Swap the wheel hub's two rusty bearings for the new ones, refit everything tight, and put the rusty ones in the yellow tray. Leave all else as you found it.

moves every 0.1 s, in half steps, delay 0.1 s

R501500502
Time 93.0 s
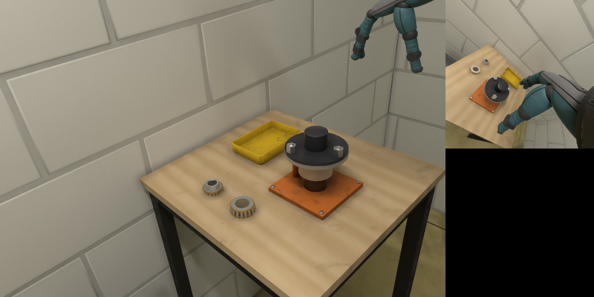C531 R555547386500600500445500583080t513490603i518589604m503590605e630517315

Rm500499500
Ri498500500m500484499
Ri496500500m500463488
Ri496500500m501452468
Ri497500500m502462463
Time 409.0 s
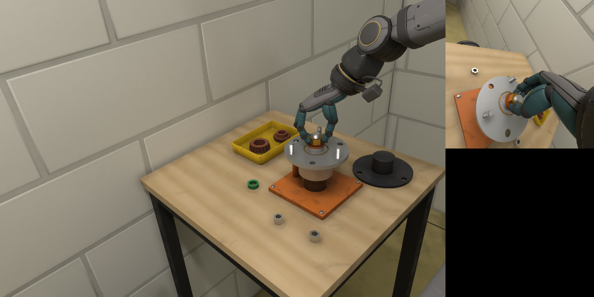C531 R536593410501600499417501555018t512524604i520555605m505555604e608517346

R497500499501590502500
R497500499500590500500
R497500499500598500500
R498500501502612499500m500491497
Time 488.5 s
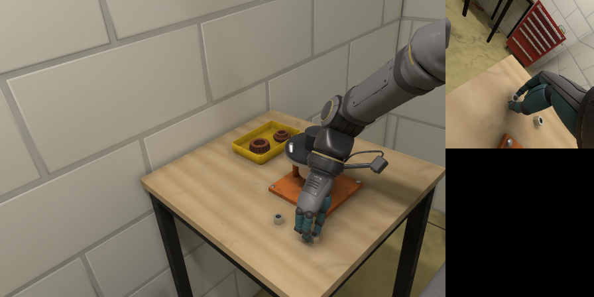C531 R527622374500600499427500432005t513527605i513553605m505537562e573527341

Rt501513495i502487495
Ri502488496m500500497
R501490502500498500500t501513496i502488496m500500497e501500494
R501472502
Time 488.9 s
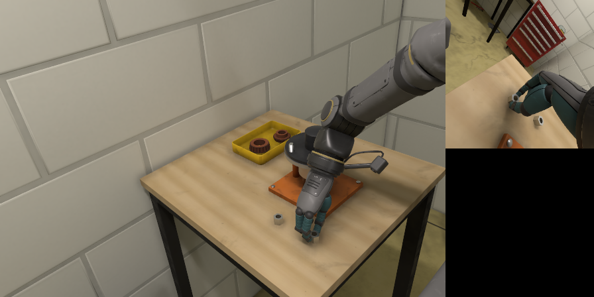C531 R527621374500600499427500432004t513528604i513552605m505537559e573527341

R504446507500488500500m500500497
R507422514500472500500
R518402531500456500500e522488514
R531388549500444500500m500500498e506496523
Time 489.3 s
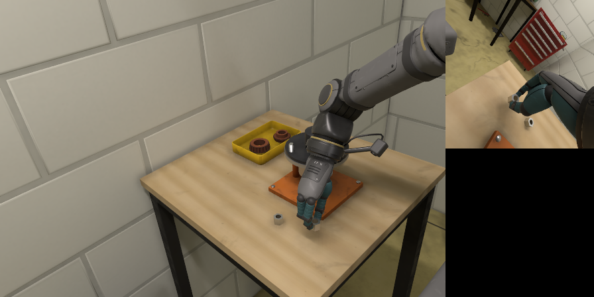C531 R528610376500600500436499423004t513528604i513552605m505537556e578524341

R544386567499436498500
R551390579499432498500
R554404584499430498500m500501498
R553420583499430498500e477518559
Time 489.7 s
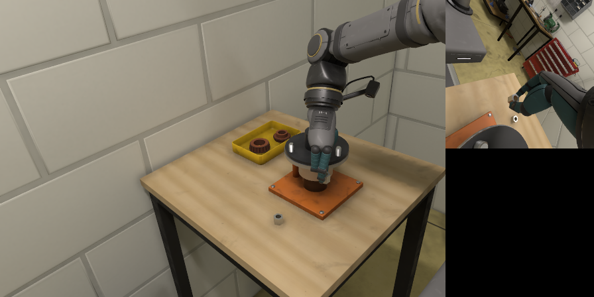C531 R536590389500600500474500404004t513528604i513552605m505538554e576525347

R548446576499434498500e483518562
R541474564500438500500e491516559
R528500546500448500500e494514545
R518516527500460500500e496510529
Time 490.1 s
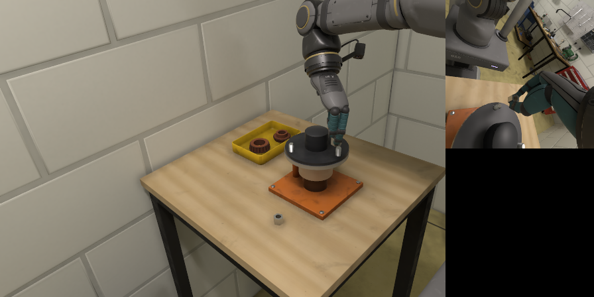C531 R542586399500600500505500400005t513528604i513552605m505538553e574528357

R509520513500474500500e497506517
R503516505
hold
hold
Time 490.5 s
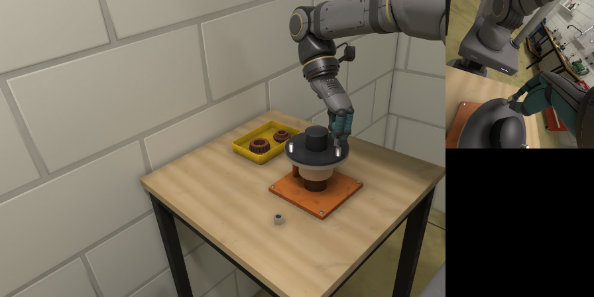C531 R543588400500600500516500401005t513528604i513552605m505538553e573529359

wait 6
R501500502
R502504503
R501508504e504500507
R501510504e507498510
R501512502e508498509
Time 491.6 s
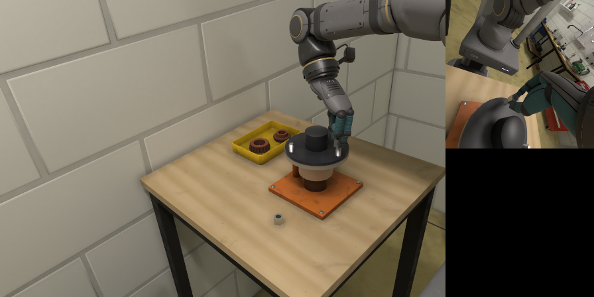C531 R543589401500600500516500401005t513528604i513552605m505538553e574529360

R501512502e507498507
R501512502e506498506
R501512502e506498508
R501512502e506498506
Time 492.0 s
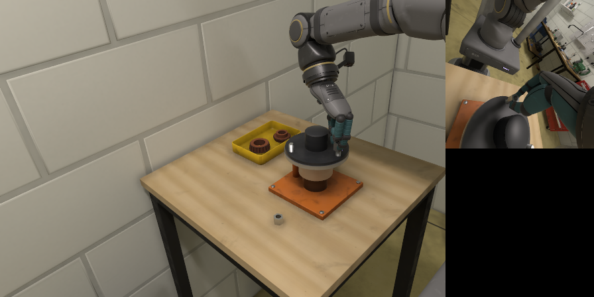C531 R543591401500600500516500401005t513528604i513552605m505538553e575528361

R501512502e506498506
R500508500e506500506
R500504500e504500502
hold
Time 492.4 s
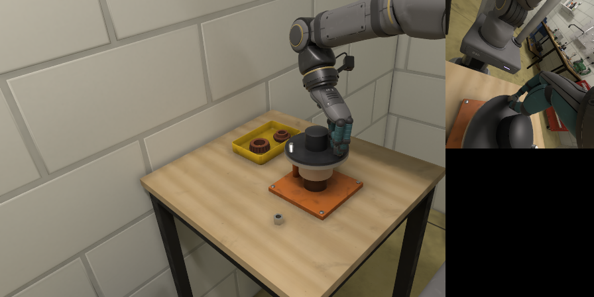C531 R544593401500600500516500401004t513528604i513552605m505538553e576528362

hold
R501502502500546500500t501514495i502486495
R501502502500592500500t502516494i503484494
R502502503500630500500
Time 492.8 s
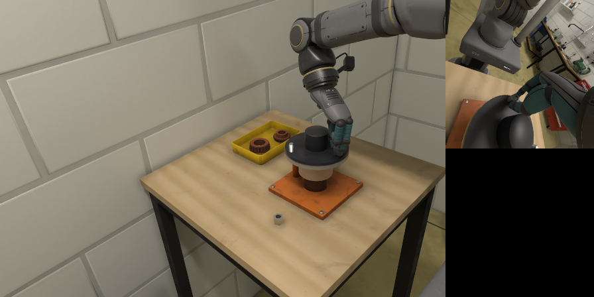C531 R543593401500600500505500400004t513528604i513552605m505538553e578527361

R502500503500642500500
R502500503498646501500
R504500502498646501500
R503502501498646501500
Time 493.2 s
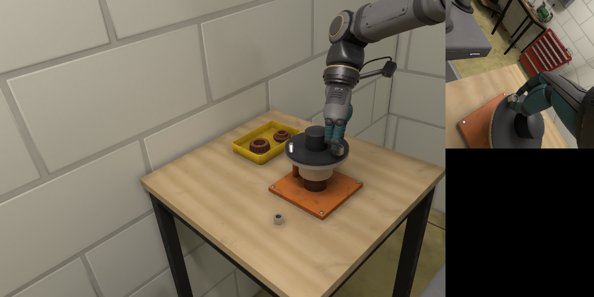C531 R544593401500600500431500427004t512528604i514552605m505538553e593520355

R503502501500646500500
R502502499500644500500
R502500499501634502500
R500500500501596502500t505516494
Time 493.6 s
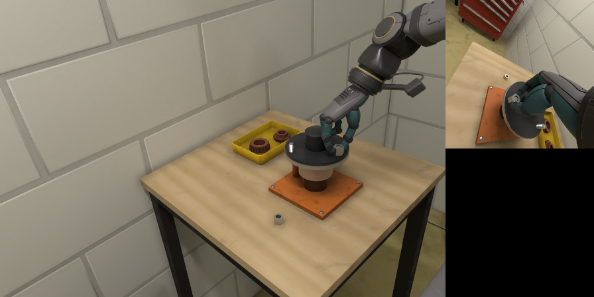C531 R544594401501600499400501503004t511528604i514552605m505538553e617518345

R500500500501552502500t504512496i501488496
Rt501504499i500496499
R498500501500496500500t500499500i500501500
R498502501501454497500t500499500i500501500
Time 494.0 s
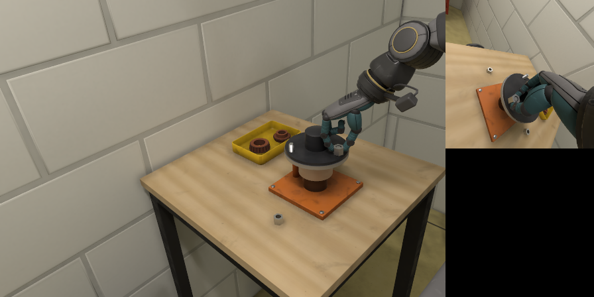C531 R544593401499600500406499534006t510527604i513553605m505538553e620519341

R498502501499410498500t501499500i501502500
R497500502500374500500t501498500i501502500
R495496503501360502500i500502500
R495496503502356503500t500498500i500502500
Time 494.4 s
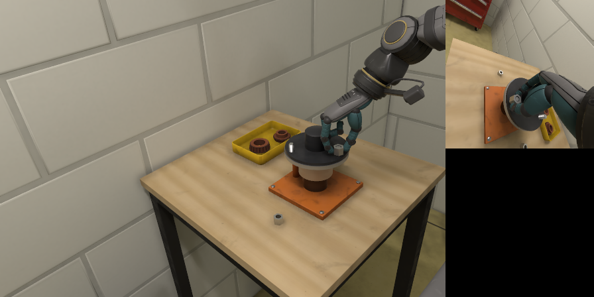C531 R544594401501600499403501476010t511524604i514556605m505538553e608518350

R497496502501354502500i500501500
R497498499498354501500t500498500i499500500m500499503
R499500498497354499500t501498500i499500500m500499506
R501500497497354499500t501498500m500498506
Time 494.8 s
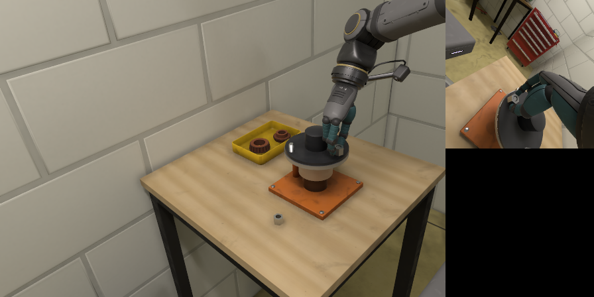C531 R544593401500600501444501417011t511523604i514556605m505537554e584523358

R501500497497362499500t502502500i499499500m500499507
R502498499497402499500t501504500i499497500m500500505
R500500500498448501500i500496500
Rt500504500i500496500
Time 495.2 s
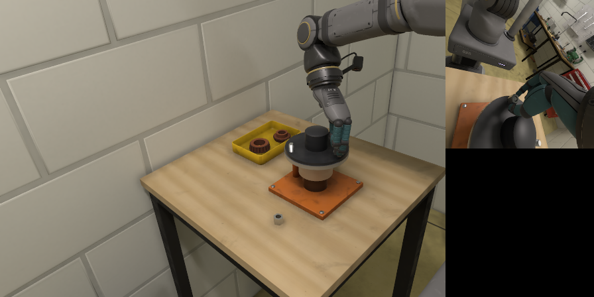C531 R544593401501600500512500401008t512525604i513555605m505536562e576528362

R501500502500504500500i500499500
R501500502500546500500t500499500
R501500502500592500500t501505498i501493498m500500499
R502500503500626500500t501511497i502487496m500500497
